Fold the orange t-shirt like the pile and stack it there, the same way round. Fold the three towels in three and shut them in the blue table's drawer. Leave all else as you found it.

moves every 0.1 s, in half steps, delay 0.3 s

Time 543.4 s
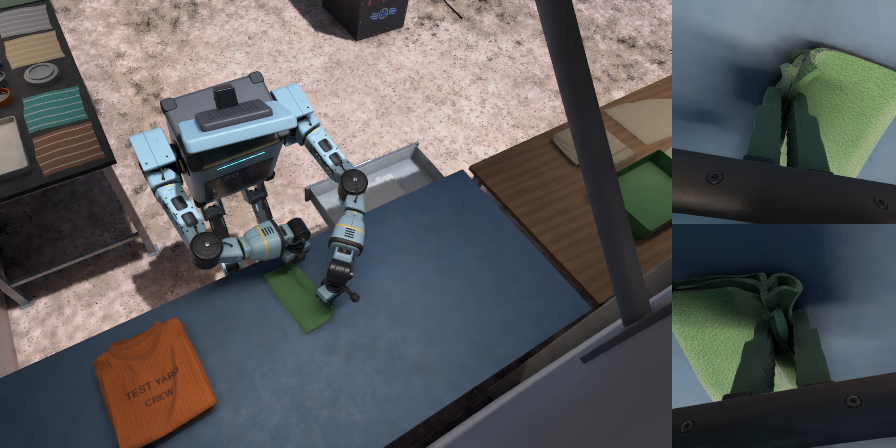C556 R477875451488599488572516567015e415806426 L512875413488599489427483434006e531804494

R469438489496478507500 L492440512495478504500e527472520
R469444489495472504500 L494446520496474502500e530472527
R468454494495468504500 L498454532498468503500
R468460494496466502500 L501460542496466502500
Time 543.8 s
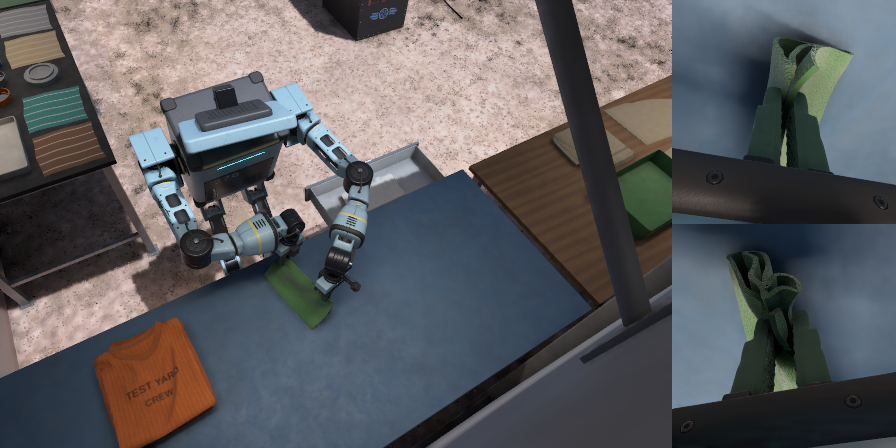C556 R471859448486598484565521573014e410796421 L510859414486598484435479427006e535797497

R468464494498466503500 L503464550496466502500
R471470493498466503500 L501470553498466503500
R473476490496468502500 L499476552498466503500
R476484486496468502500 L496484546496466502500
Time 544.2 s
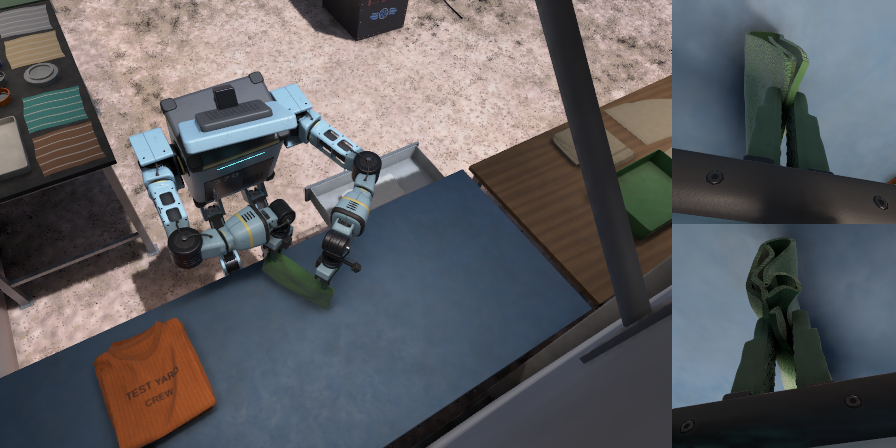C556 R464849446489597478546525585014e405789417 L509848420489597478453475415006e542791504

R479490484496466502500 L491492539496466502500
R483496482497466501500e468486491 L487496537499466502500e511488519
R484498480497468501500 L487498534497466501500
R485496478496466499500 L485496533497466501500
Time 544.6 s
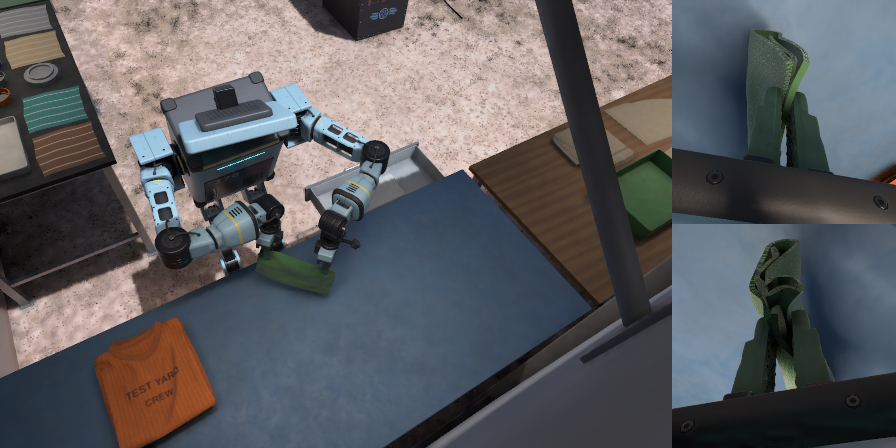C556 R458843443494596473524527593014e398785415 L508843431494596473476472407006e549788514

R487498480496466499500 L484500535497466501500
R488498478497466501500 L484498535498466499500
R488498478497466501500 L482500534498466499500
R489498476497468498500 L481498533497466501500
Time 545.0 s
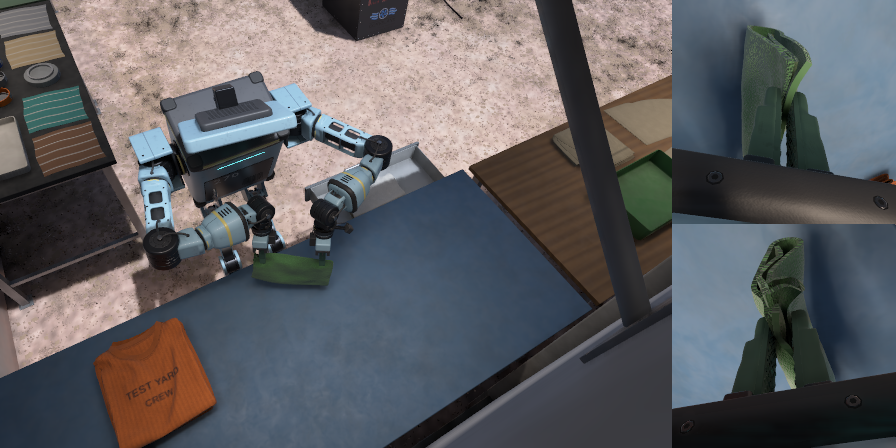C556 R455842439501595470499530595013e391782412 L505842439501595470500470405006e551787517

R490498475497468498500 L480500535497466501500
R493498474497466501500 L478500533497466501500
R496500473497468501500 L477500531497466501500e491494485
R498500477496474499500 L481500526497472501500
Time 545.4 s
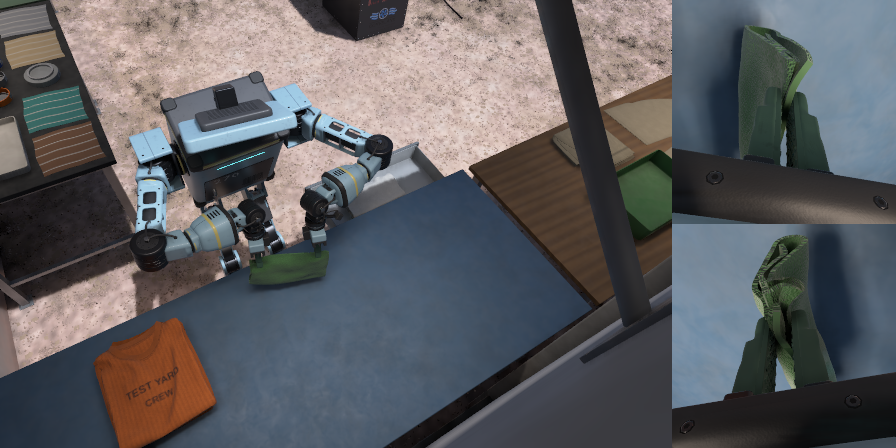C556 R452842433510595469473532591013e380782410 L501842447510595469527468409006e551786518

R499500483498480499500e478492500 L485500519498480499500
R499498490e486492500 L493500510500490500500
hold
R500502500
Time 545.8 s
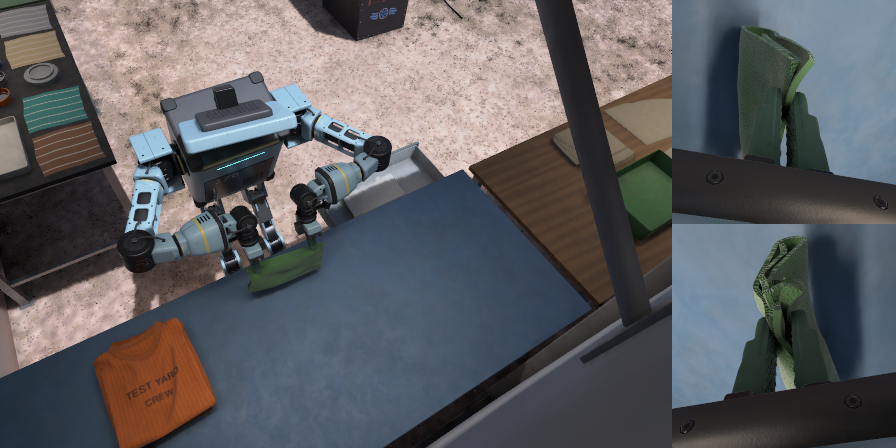C556 R452842429516594470456534583013e375782410 L497842453516594470544466417006e550786515

hold
hold
hold
hold
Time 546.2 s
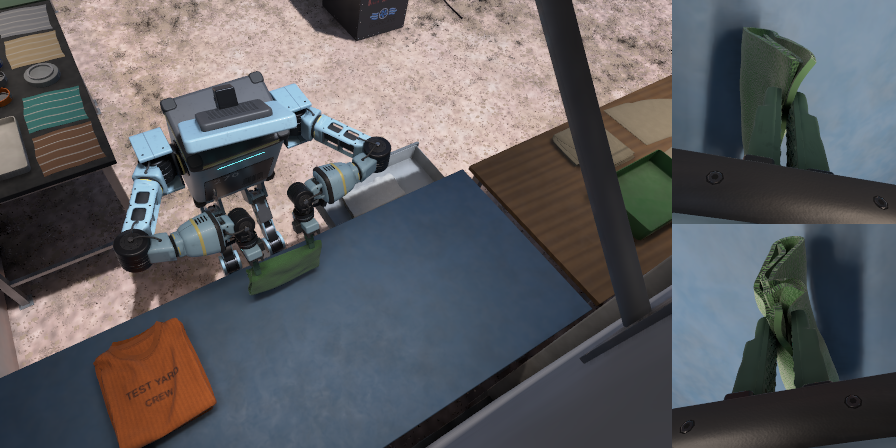C556 R452842428518594471452534581013e373781410 L496842454517594470548466419006e549786515

hold
hold
hold
hold
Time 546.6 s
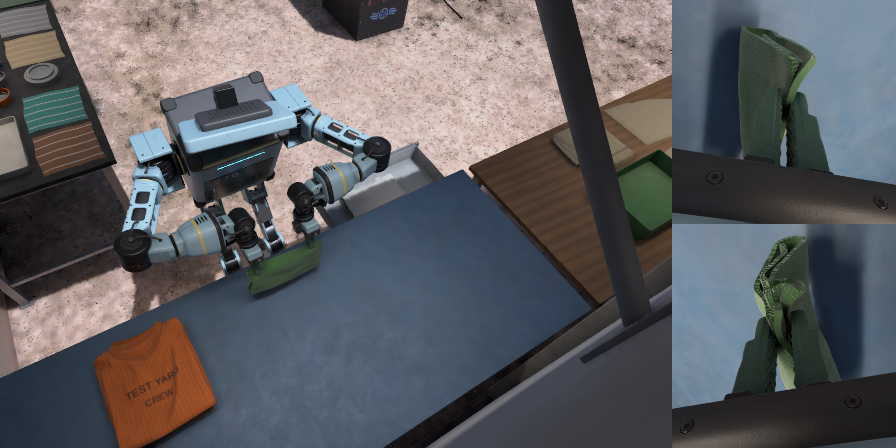C556 R452842428518594471452534581013e373781410 L496842454517594470548466419006e549786515

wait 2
B495501500
B485505500
R498498503497498501500 B472509501
B460512502
B451515502
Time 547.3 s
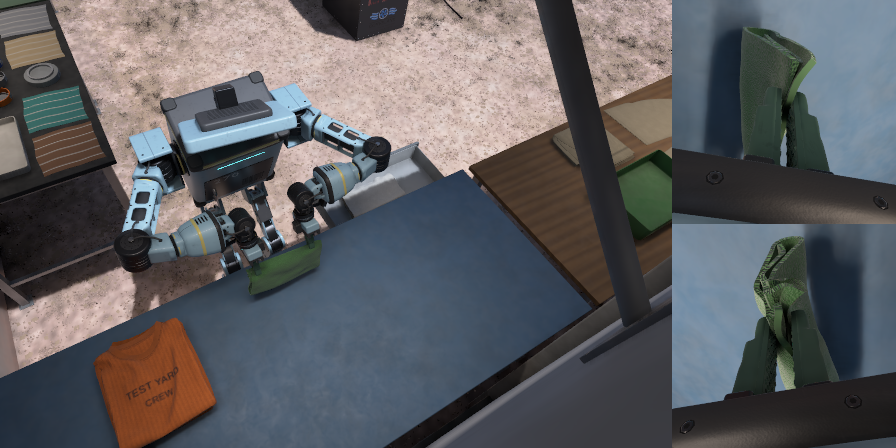C556 R452842428517594471452534581013e373781410 L496842454517594471548466419006e549786515

B444517502
R499498502500500500500 B441518502
R499498502 B442518502
B446517501
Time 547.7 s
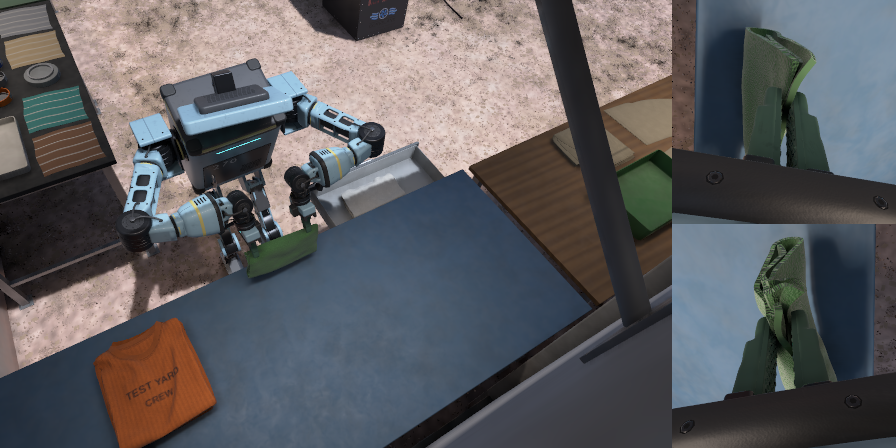C556 R448842448518594470451535580013e370781426 L492842474518594471548466419006e546786532

B453514501
B463511501
B474508501
B487504501
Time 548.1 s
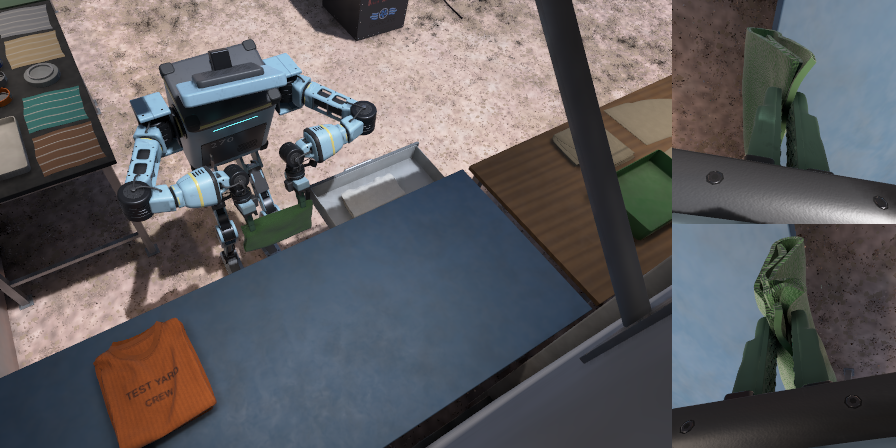C556 R442841474518594470451535580013e364781452 L486841500518594470548465420006e539786558

B497502501
B500503500
B499506500
B497509500
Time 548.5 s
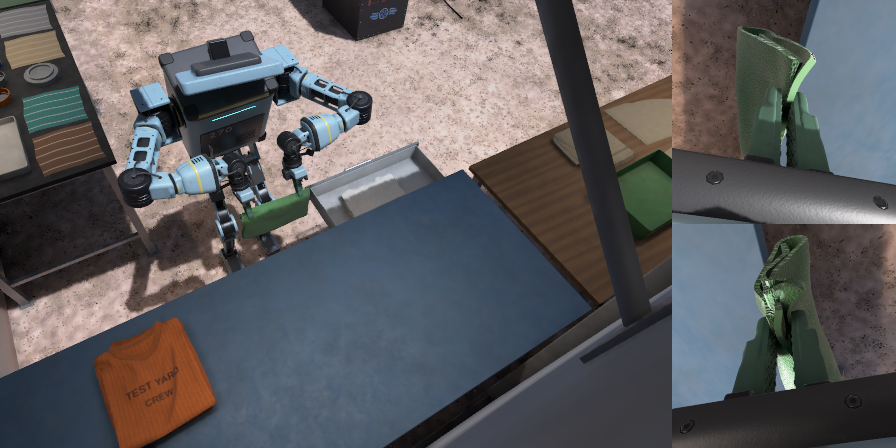C556 R440841484518594470451535580013e362781464 L484841510518594470549465420006e536786571

B495513500
B494516500
B494519500
B494521500
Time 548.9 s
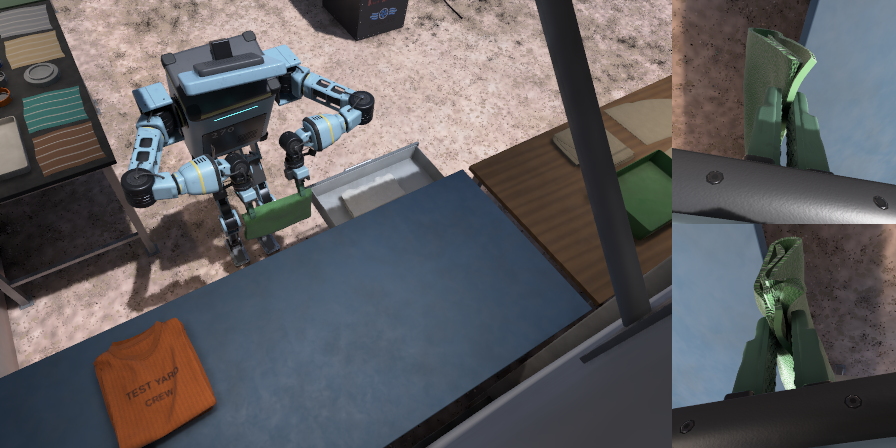C556 R442841485518594471451534580013e363781465 L486841512518594471549466420006e538786573

R500500500 B493523500
B492526500
B491529500
B491531500
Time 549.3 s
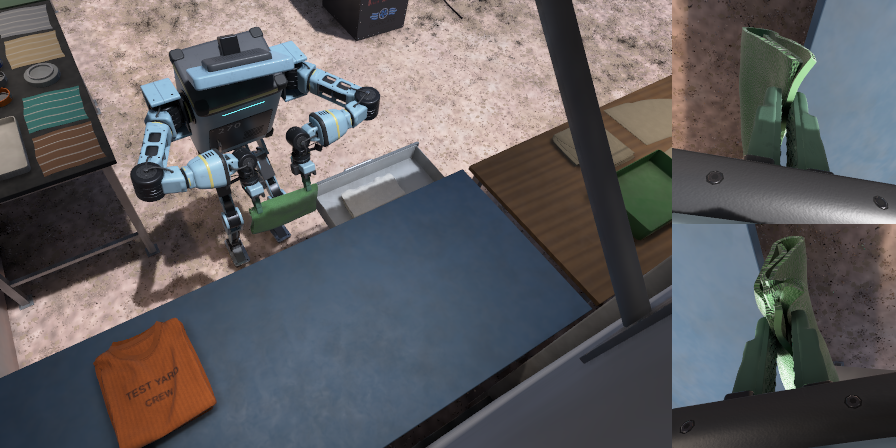C556 R448842492518594471451534580013e369781472 L492842518518594471549466420006e544786579

B491532500
B490534500
B489535500
B489537500
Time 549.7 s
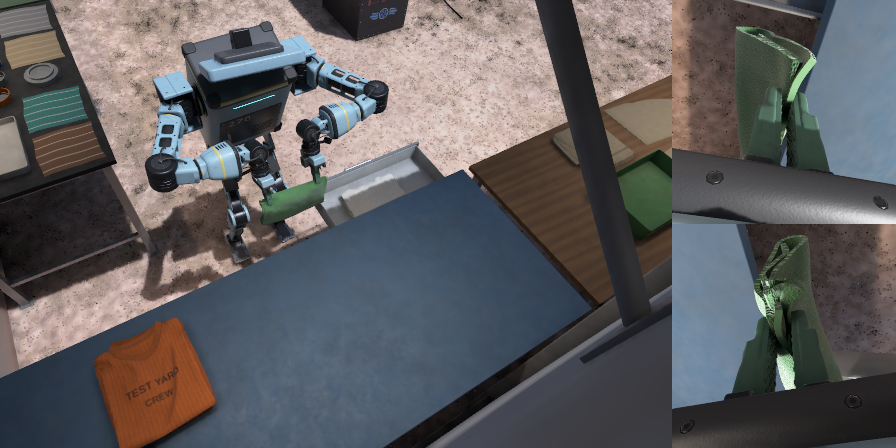C556 R457842502518594471451534580013e377781481 L501842528518594471549466420006e552786588

B489538500
B488538500
B488539500
B488539500
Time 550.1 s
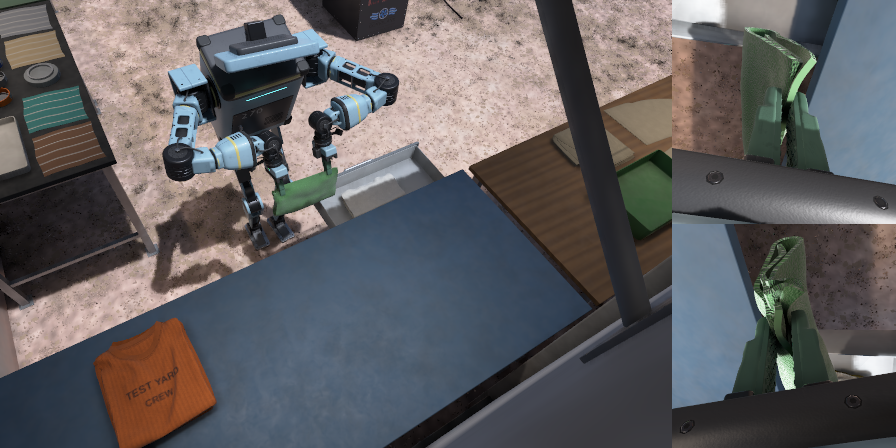C556 R468842514518594471451534580013e388781493 L512841540518594471549466420006e563786600

B488539500
B488539500
B489539500
B489538500
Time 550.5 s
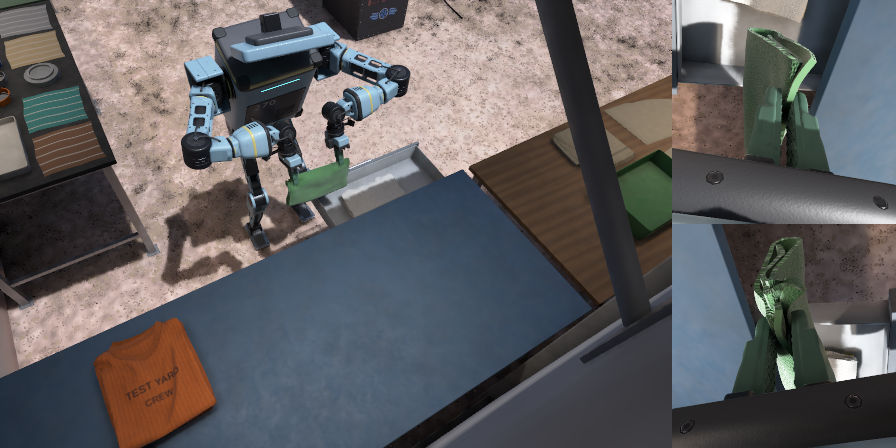C556 R480842527518594471451534580013e400781506 L524842554518594471549466420006e575786613

B489537500
B489536500
B490534500
B490533500
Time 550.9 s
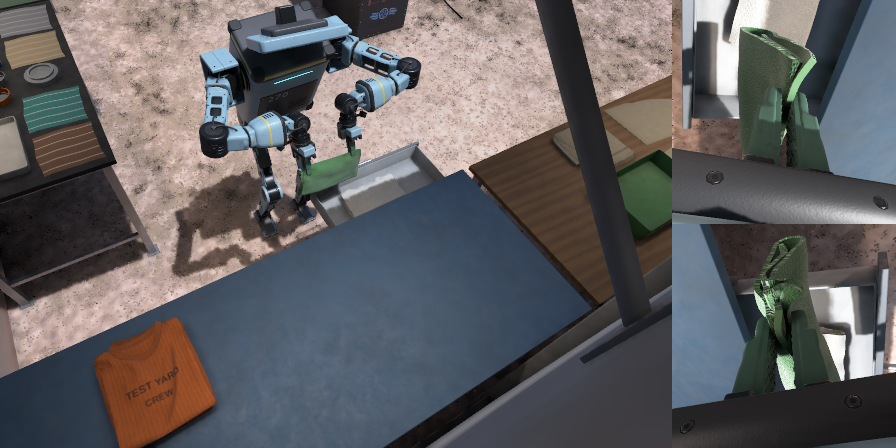C556 R492842540518594471451534580013e412781519 L536842567518594471549466420006e587786627

B491531500
B491529500
B492526500
B493524500
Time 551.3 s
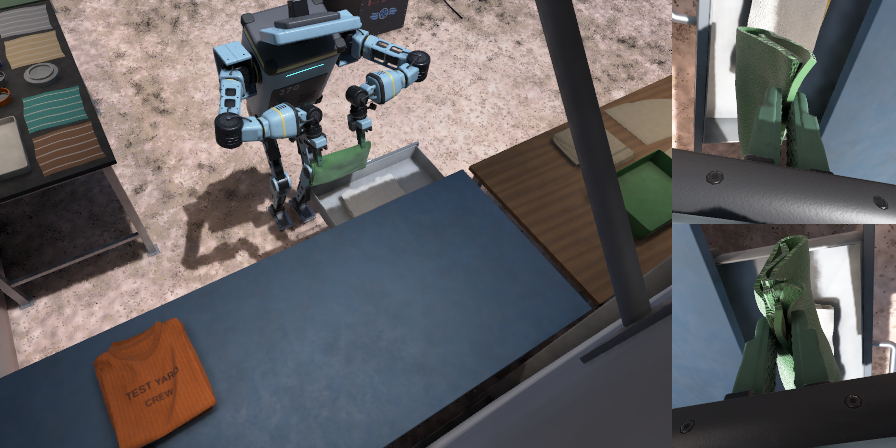C556 R502842551518594471451534580013e422781531 L546842578518594471549466420006e597786638

B494521500
B494519500
B495516500
B496513500
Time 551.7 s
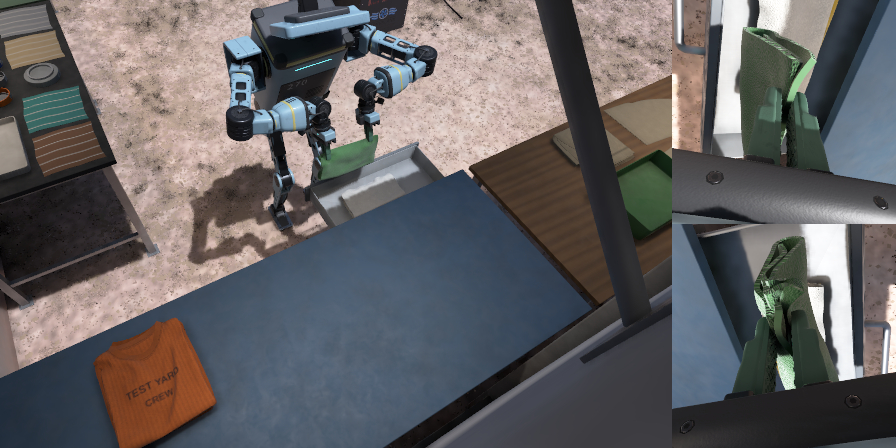C556 R510842560518594471451534580013e431781540 L554841587518594471549466420006e606786647

B497510500
B498507500
hold
hold
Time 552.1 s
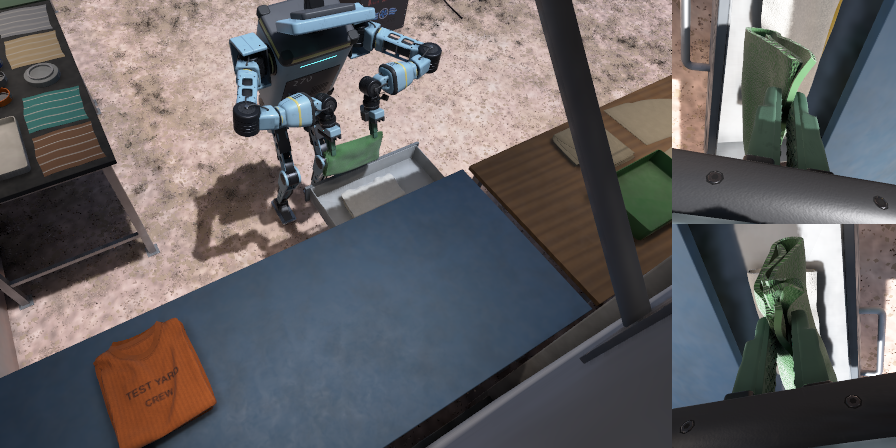C556 R515841565518594471451534580013e436781546 L558842592518594471549466420006e611786653

hold
hold
hold
hold
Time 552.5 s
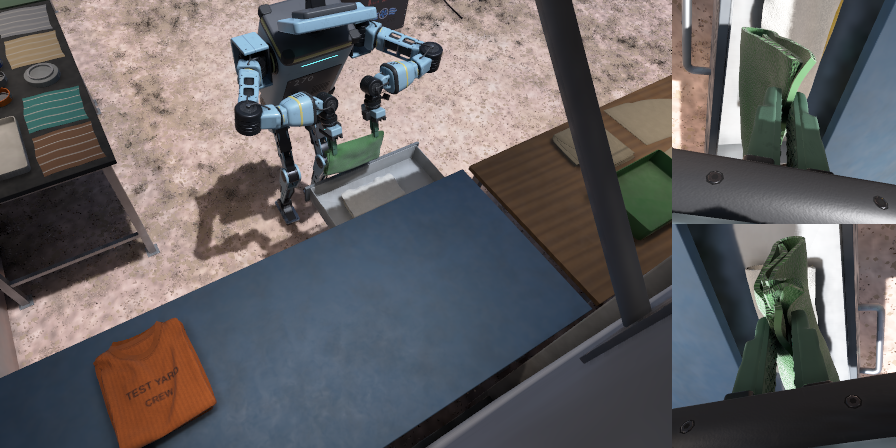C556 R515842566518594471451534580013e437781547 L559842593518594471549466420006e612786654

hold
hold
R511500491 L513500492500500500500
R525502483 L525502483
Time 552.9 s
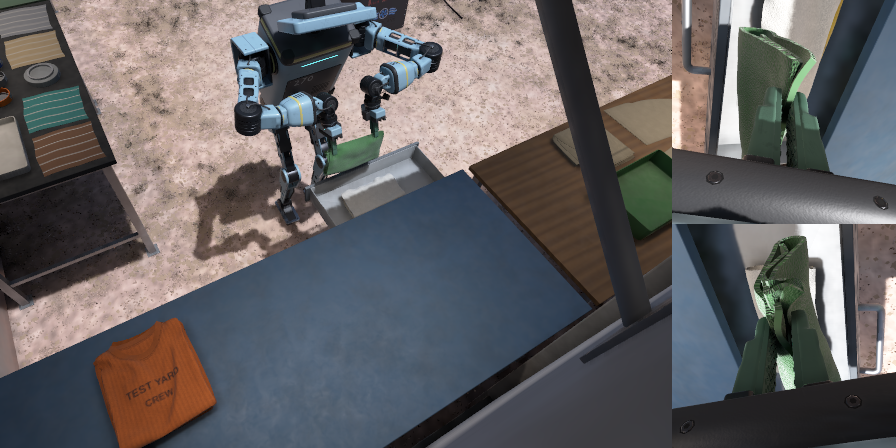C556 R515842566518594471451534580013e437781547 L559842593518594471549466420006e612786654

R539504473 L540506471
R549508463500500500500 L550508464
R552512460 L554512461
R551516459 L554516459
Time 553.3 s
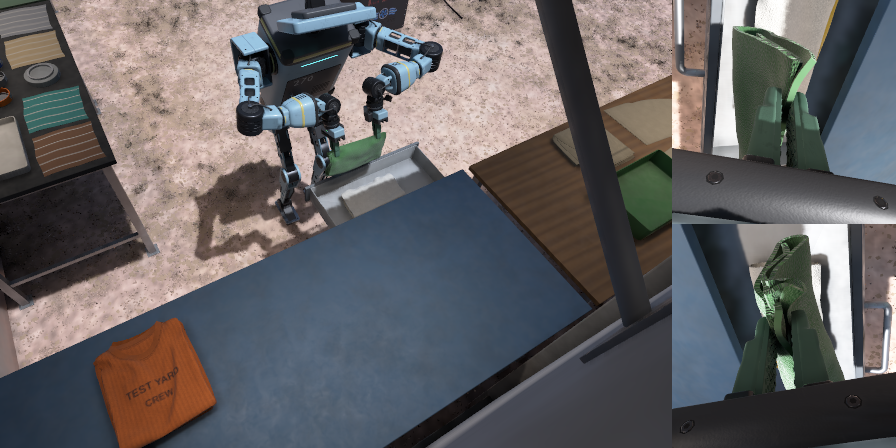C556 R519842564518594471451534580013e439781547 L563842590518594471548466419006e612786655

R549520458 L552520458
R547524457e536510507 L549522458
R545528458 L546528459
R542530458498500499500 L544532459
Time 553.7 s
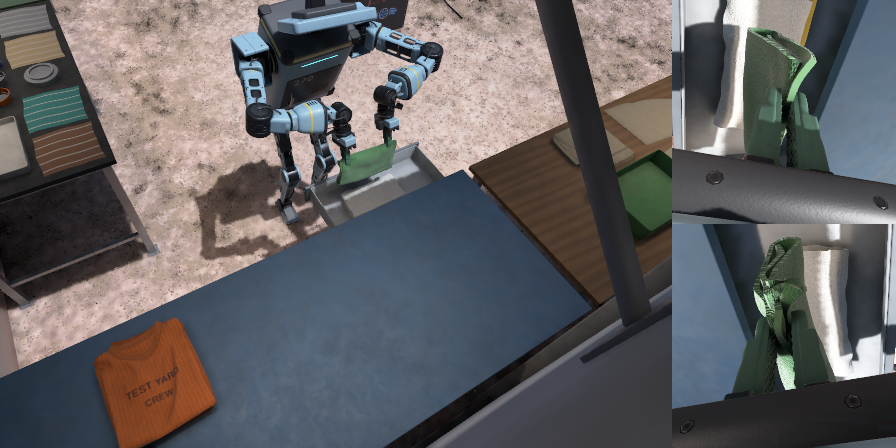C556 R532845554518594471451534580013e448785548 L575845580518594471548466419006e613788657

R538538460 L540538461e493512488
R534544463 L539544463
R531552468500500500500 L534550467
R526556472 L528556473
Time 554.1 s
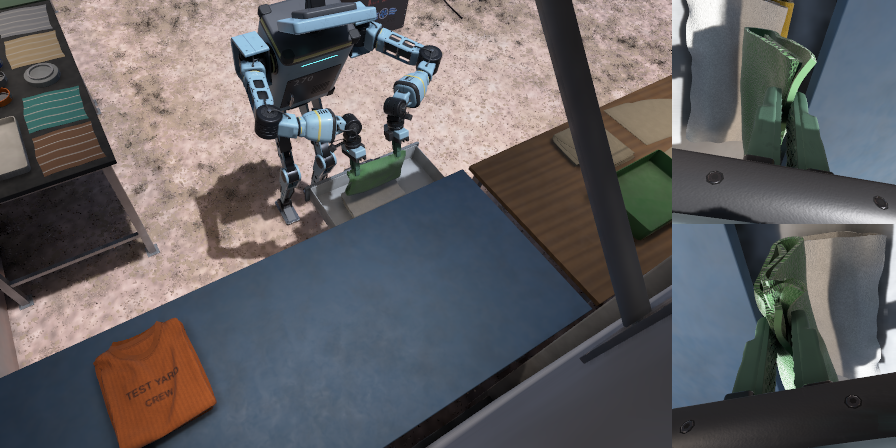C556 R540851546518594471451534580013e454787550 L584851573517594471548466419006e613791656

R517562478 L519562479
R508566484 L512564486
R500566493500500500500e512530508 L502566497502500501500
R494564506503500502500 L496566507503500502500
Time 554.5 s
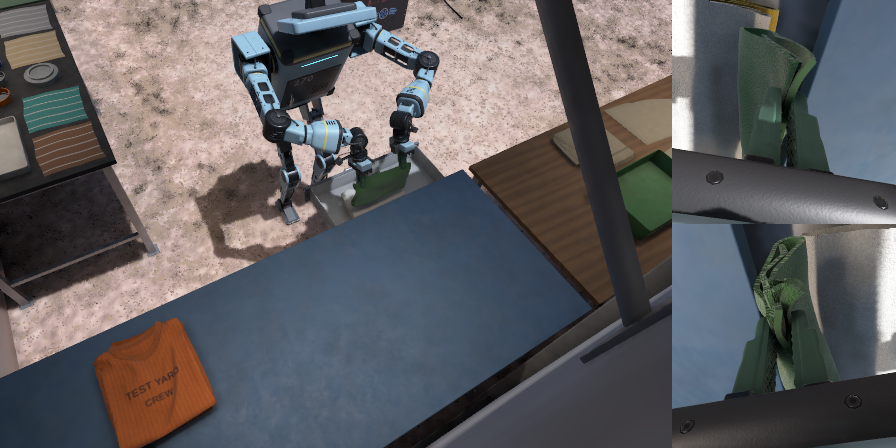C556 R547862540517594471451534581013e461794552 L590862566517594471548466419006e611796653

R487562520507500504500 L490564519505498503500
R479562532508500505500 L484560532508498505500e498522503
R476556540510500507500 L477554542513500506500
R471552543513500509500 L474550547514500507500
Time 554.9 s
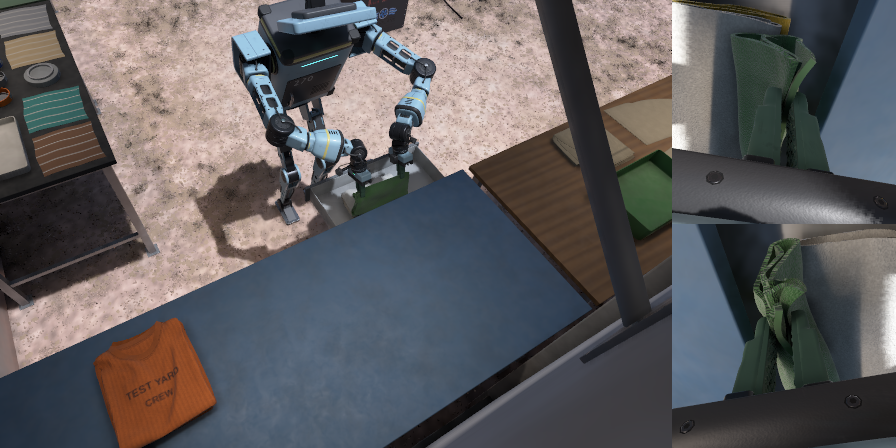C556 R547876540516595473451532581013e463801554 L590877566516595472549468419006e608803651

R469550547518500509500 L474550547516498508500
R472548546518500509500 L475550546518498509500
R477540535515500510500 L477542538515500510500
R484530525512500508500e504510505 L484528528512500508500
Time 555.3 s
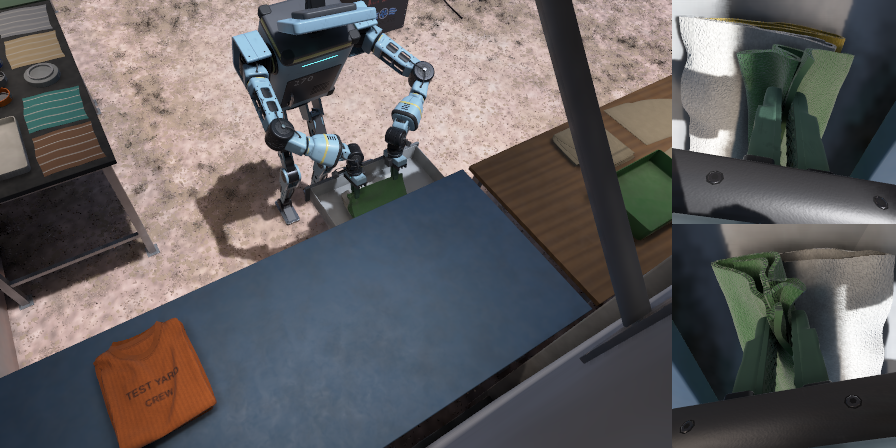C556 R541888548511597481450522583013e463808555 L585888575511597481550478416006e608808652

R490516515 L492516516
hold
hold
hold
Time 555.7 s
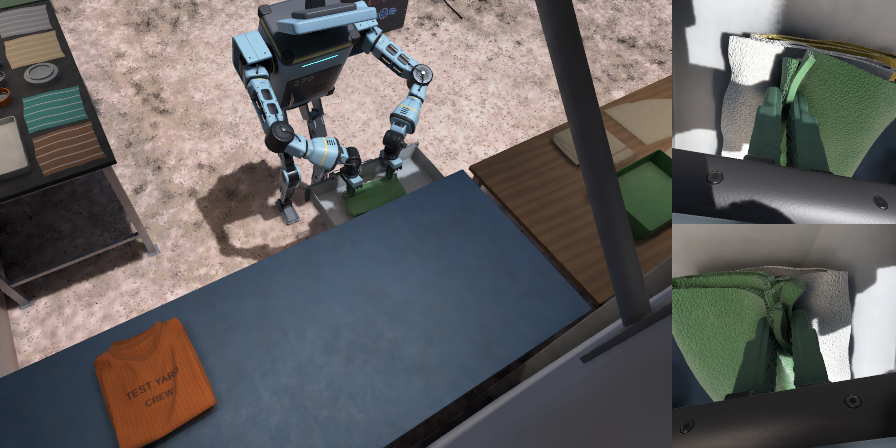C556 R537896555506599490448511585013e462812557 L581895582506599490551488415006e607812653

hold
R498500499
hold
R499500504 L500500507
R500500512 L501500513
R500500512 L501502513
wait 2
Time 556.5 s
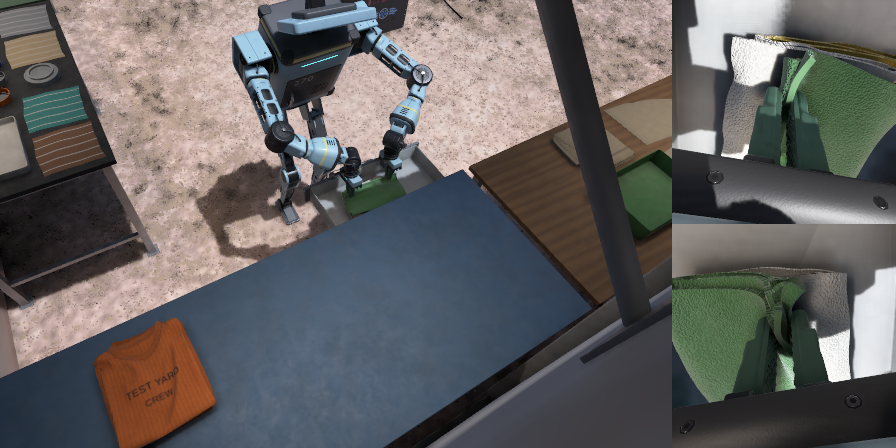C556 R537896556506599491449511585013e462812557 L581896582506599490551489415006e607812653

R500500500502500501540 L501500503503500499540
R498500503503500502540 L498500506504500501540
R495500508503500502535 L495500508505500503540
R494498513507500504500 L491498511508500505532
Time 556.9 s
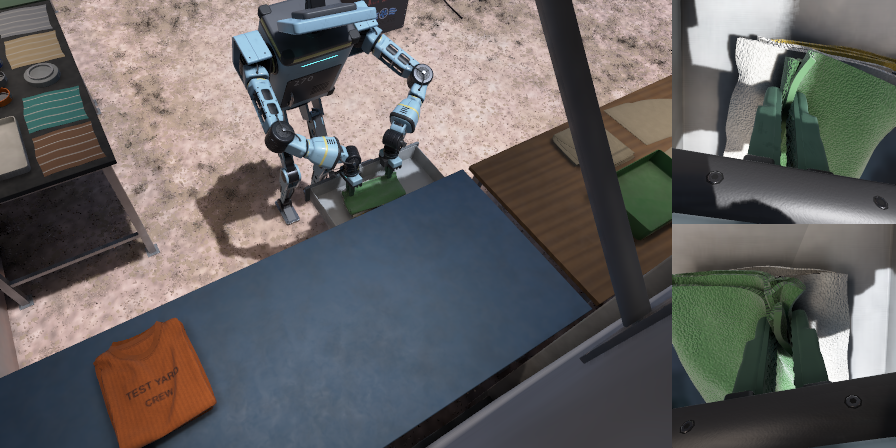C556 R537896558506599491449511585013e462812557 L581896584506599490551489415006e608812654

R492498516511500505500 L490498515510500507500
R492498516511500505500 L490498515510500507500
R491498513508500505500 L493498514508500505500
R496498507505500503500 L495498508
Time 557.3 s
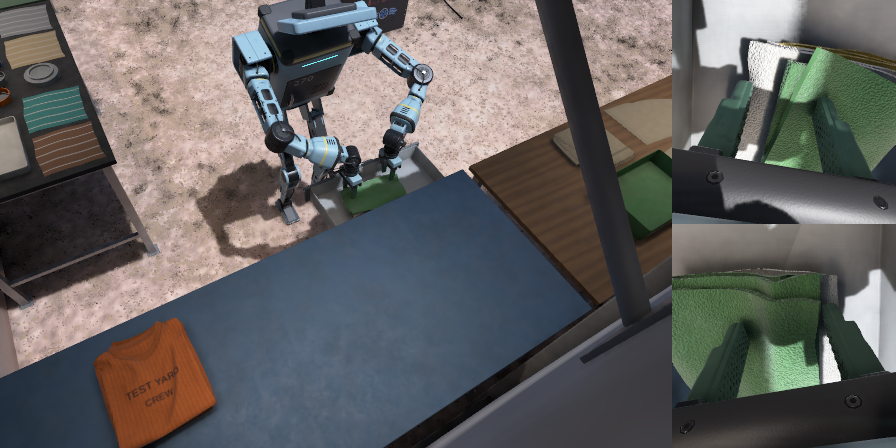C556 R536896559503600494448507585058e462813557 L580896586504600494551493414054e608812654

R501500503
hold
hold
hold
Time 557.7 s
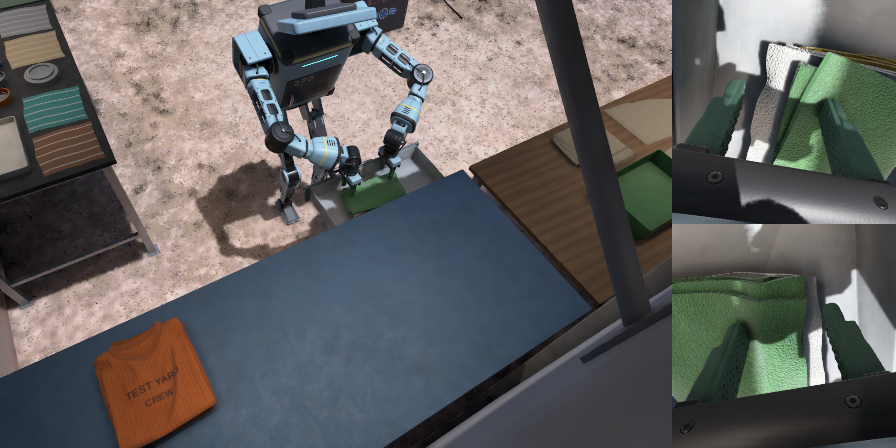C556 R535895562500600500448500586058e462813557 L578895588500600500551500414057e608812654

hold
hold
L498502499
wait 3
R492498512 L492496512e503492502
R485492523 L487490523
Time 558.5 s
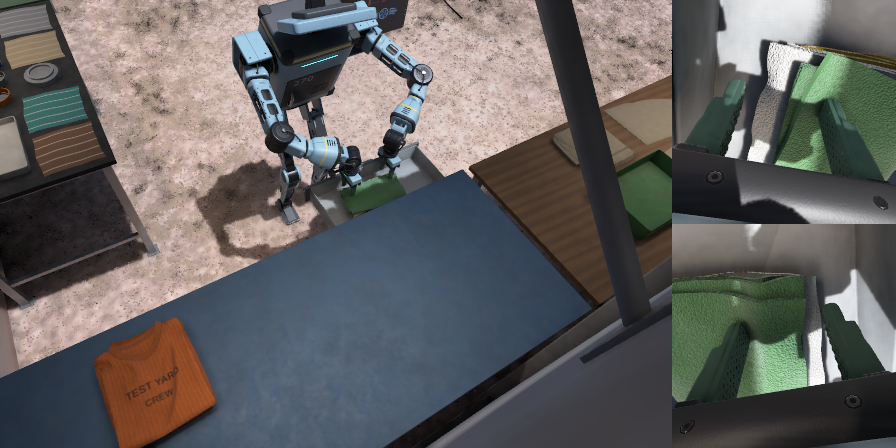C556 R535895562500600500448500586058e462813557 L578896588500600500552500414057e608812654

R482474527 L484474528
R486458524 L485460526
R496444509 L495444508
R503440495 L503440495
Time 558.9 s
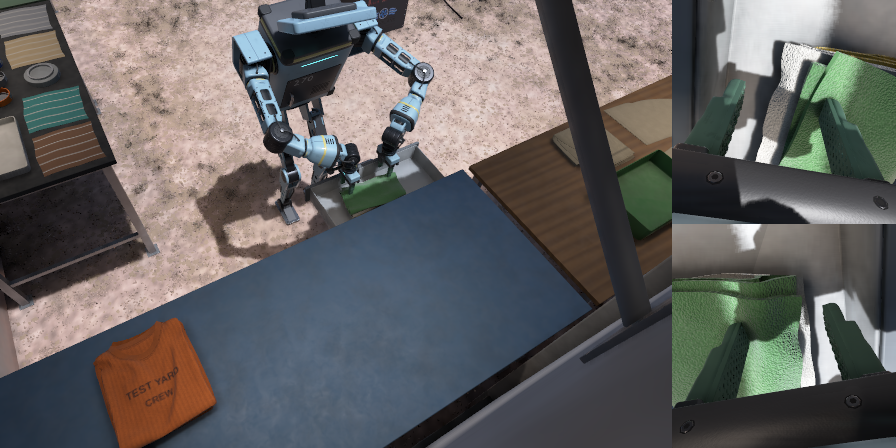C556 R533894565500600500448500586058e461813556 L576894591500600500552500414057e609811655

R507436486e499462490 L509436487
R505438484e499460490 L512438486
R500440478 L519440486
R491444470 L525444488e506466499
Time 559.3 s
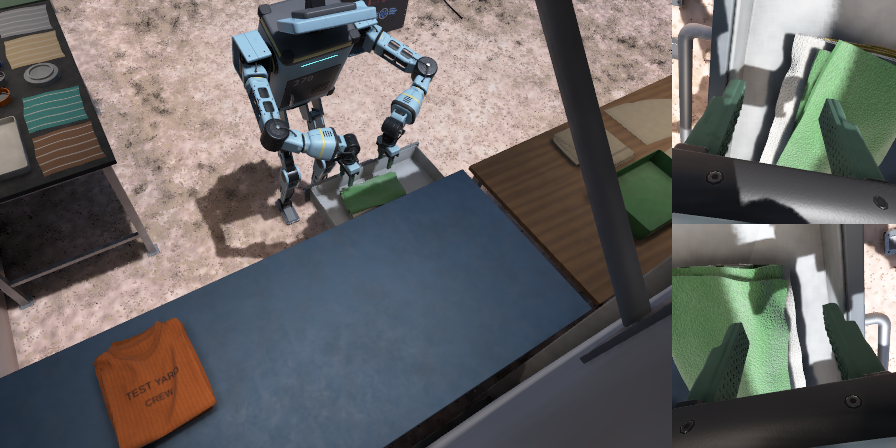C556 R532882566500600500448500586058e458807554 L576882593500600499552500414057e611806658

R484448463 L530448491
R479452460 L533454493
R475458457 L535460494
R471464457 L538462494
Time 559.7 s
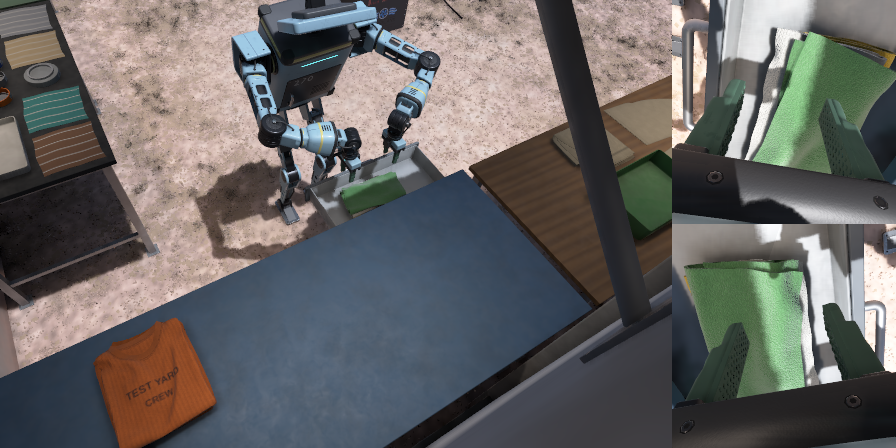C556 R531869561500600500448500586058e456799551 L580869590500600500551500414057e613799658

R469468453 L539468495
R465472451 L540472498
R463476451 L543474497
R464478453e466482494 L543478497
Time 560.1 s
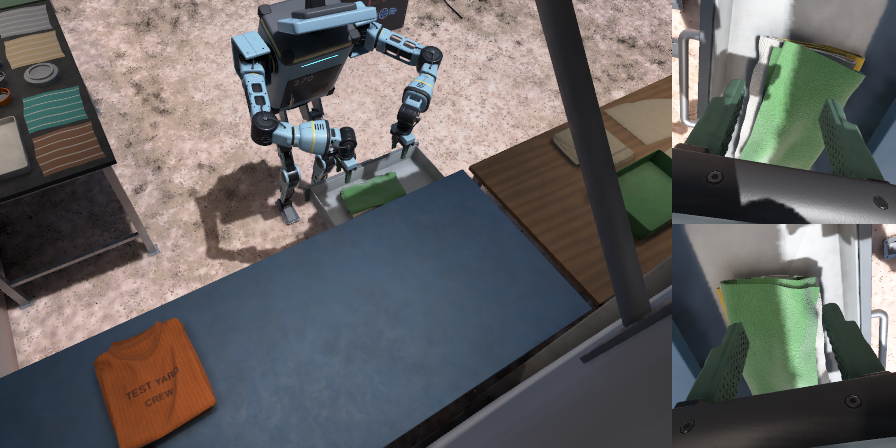C556 R526860551500600500448500586058e450794549 L588860588500600500551500414057e615795660

R470484461 L534486499
R478490471 L524490499
R488494485 L513494499
hold
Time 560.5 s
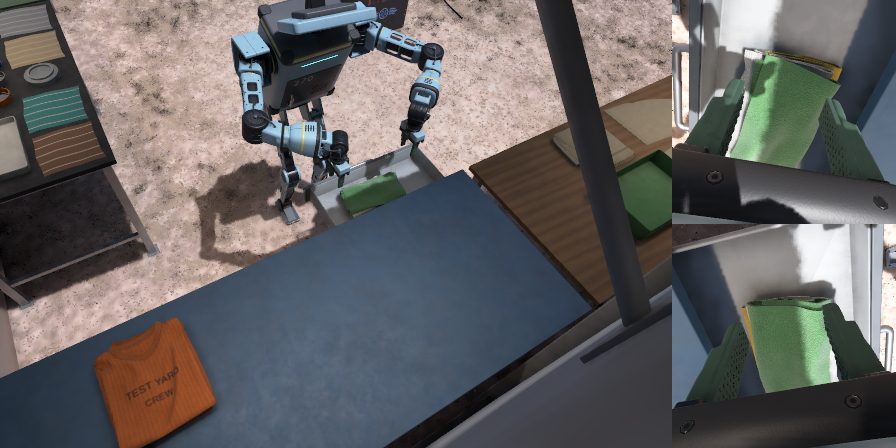C556 R518855540500600500448500586058e442791547 L597855588500600500552500414057e616792663

hold
hold
R495500508498500499532 L488502511500500500532
R485500519 L475506524498500499500
R473498530498500499500 L462510540497500498500e510496525
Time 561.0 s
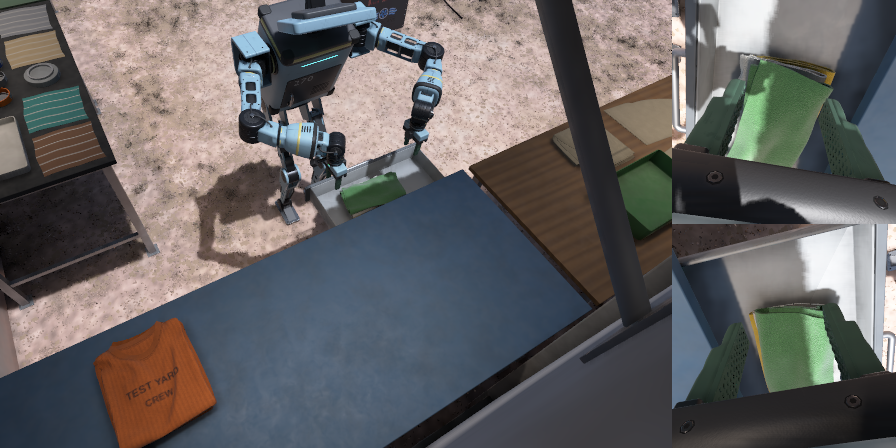C556 R516854538500600500448500586058e440790547 L599854588500600500552500414057e616792663

R468496538497500498500 L450512551497500498500
R466496545495500497500 L446516553497500498500
R464498548497500498500 L446522553497500498500
R464496548495500497500 L446522549493500496500
